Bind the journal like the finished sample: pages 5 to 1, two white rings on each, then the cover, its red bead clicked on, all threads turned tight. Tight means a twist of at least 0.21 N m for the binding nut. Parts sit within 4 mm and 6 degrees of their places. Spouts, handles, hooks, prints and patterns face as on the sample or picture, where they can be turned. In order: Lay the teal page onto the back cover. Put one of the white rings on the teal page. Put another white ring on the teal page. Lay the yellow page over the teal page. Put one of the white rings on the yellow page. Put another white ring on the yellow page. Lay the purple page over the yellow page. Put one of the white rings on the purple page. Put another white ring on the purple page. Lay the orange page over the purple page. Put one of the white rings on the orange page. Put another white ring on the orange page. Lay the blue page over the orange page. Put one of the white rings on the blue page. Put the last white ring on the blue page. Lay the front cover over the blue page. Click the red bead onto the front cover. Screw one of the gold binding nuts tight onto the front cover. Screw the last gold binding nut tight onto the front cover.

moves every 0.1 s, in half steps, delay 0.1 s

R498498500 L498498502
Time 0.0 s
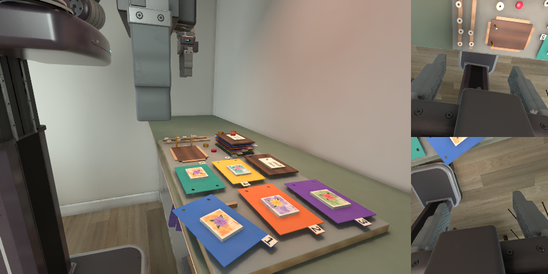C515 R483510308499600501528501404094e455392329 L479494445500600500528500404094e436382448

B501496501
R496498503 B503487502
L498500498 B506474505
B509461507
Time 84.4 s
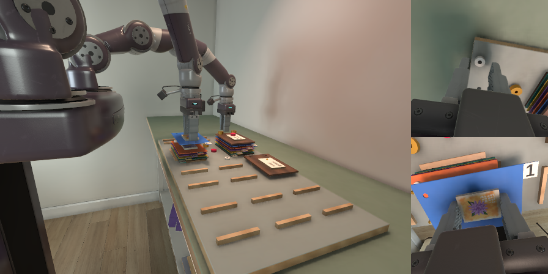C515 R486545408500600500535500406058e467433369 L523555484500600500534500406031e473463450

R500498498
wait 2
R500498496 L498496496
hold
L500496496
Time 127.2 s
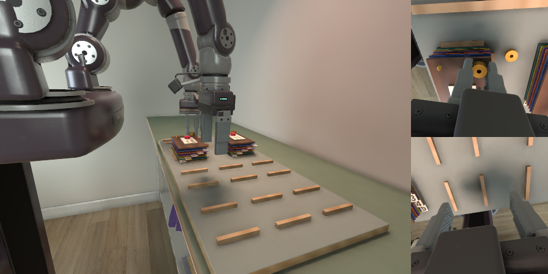C515 R503538363500600500534500406085e474421341 L486548434500600500600500502022e457429424

L498500498498610500500
L498500498498608500500
L498500498498608500500
L498500498498608500500
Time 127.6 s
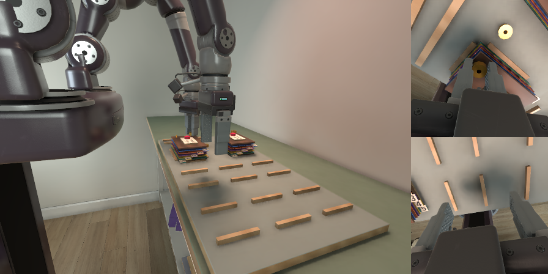C515 R503538363500600500534500406085e474421341 L486548434500600500570500429022e457429424

L498500498498608500500
L498500498500608502500
L498500498500610502500
L498500500498608502500
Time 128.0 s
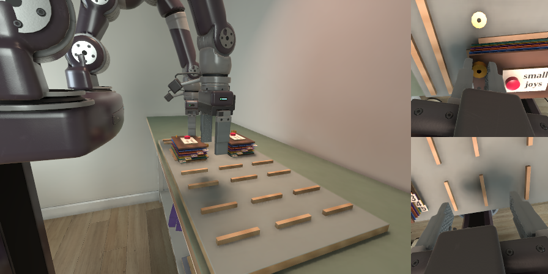C515 R503538363500600500534500406085e474421341 L486548434501600500497500400022e457429424

L498500500500608502500
L498500500500608500500
L498500500500608500500
L498500500500608502500
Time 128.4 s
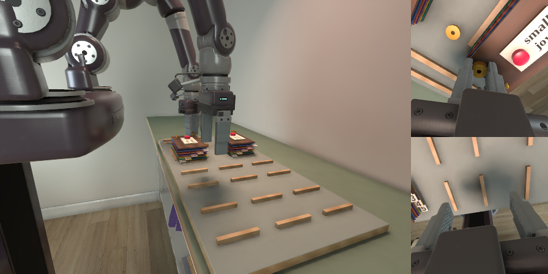C515 R503538362500600500534500406085e474421341 L486548434501600500433500426022e457429424

L498500500500610502500
L498500500500610500500
L498500500500608500500
L498500500500608500500
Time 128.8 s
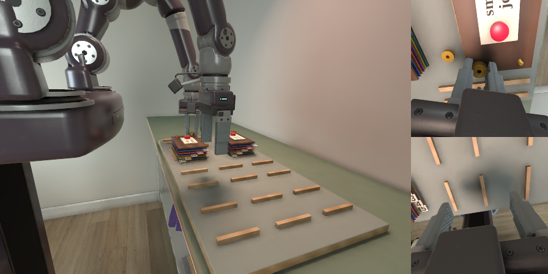C515 R503538362500600500534500406085e474421341 L486548434500600499400501508022e457429424

L498500500500610500500
L498500500502586500500
L498500500502542500500
hold
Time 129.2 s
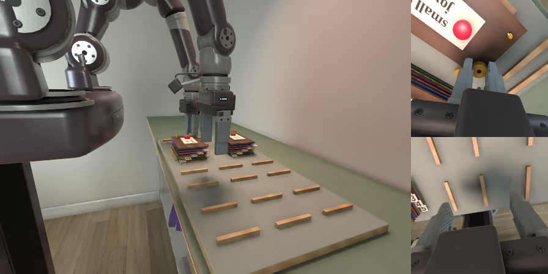C515 R503538362500600500534500406085e474421341 L486548434500600500425501566022e457429424

hold
L498500500500498500511
hold
hold
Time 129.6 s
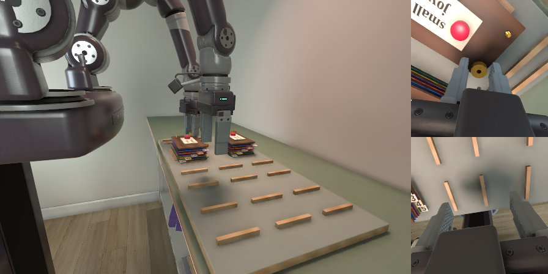C515 R503538363500600500534500406085e474421341 L486548434500600499428501570033e457429424

hold
L500496498502492500500
L500498498502456500500
L498498498500416500500
